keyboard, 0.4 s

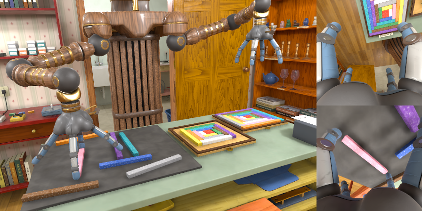R -299 388 720, 1 100 0, 24 0 -97, 195, tips 0 -108 179, 146 0 158, 0 108 179, -142 0 161. L 532 121 1233, 0 100 0, -59 0 -81, 195, tips 0 110 179, 110 0 179, 0 -110 179, -110 0 179. Camera 418, -1 27 96, 100 4 0

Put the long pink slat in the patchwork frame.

R> f3
